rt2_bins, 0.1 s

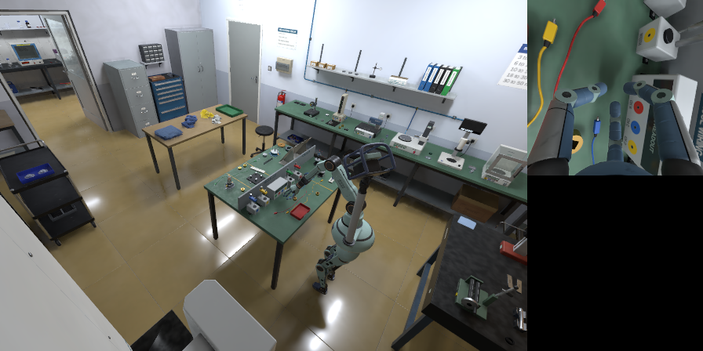R 572 36 88, 46 44 -77, 87 -38 30, 29, tips 0 -22 146, 19 11 147, -19 11 147. Base. Camera -149 1499 1551, 45 -66 -61, -80 -59 5

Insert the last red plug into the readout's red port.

0 127 146 127 127 127 139 204 128 128 128 128 128 128 128 128 128 128 128 128
